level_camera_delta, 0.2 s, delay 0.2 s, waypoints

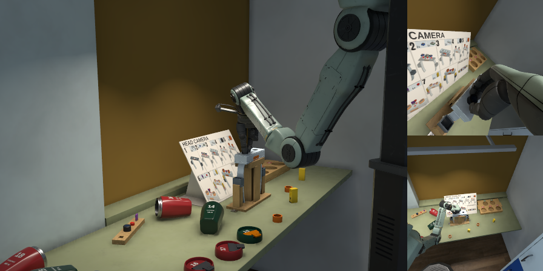R 167 305 1586, 0 100 0, 35 0 94, 17, tips 15 38 148, 31 74 149, 8 74 150, -14 51 67. Base. Camera 1327, 0 16 99, 100 1 0

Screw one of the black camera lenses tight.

R501500500500509499486t510519495i498492497m500488496r500499501 B500500500
